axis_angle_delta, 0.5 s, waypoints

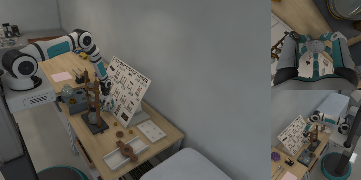R 571 140 59, 0 0 -100, 9 100 0, 52, tips 0 -33 146, 32 -10 146, 20 28 146, -20 28 147, -32 -11 146. Base. Camera 20 -925 1012, 52 66 -54, 81 -59 6

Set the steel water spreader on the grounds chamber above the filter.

position: 1.4 0.1 19.0; rotation: -0.26 0.97 0.01 0.2; gripper: 3.7; thumb: 0.0 1.3 -0.6; index: -1.7 0.6 -0.7; middle: -1.1 -1.5 -0.7; ring: 1.1 -1.6 -0.8; little: 1.7 0.6 -0.7
base: 0.0 0.0 0.0
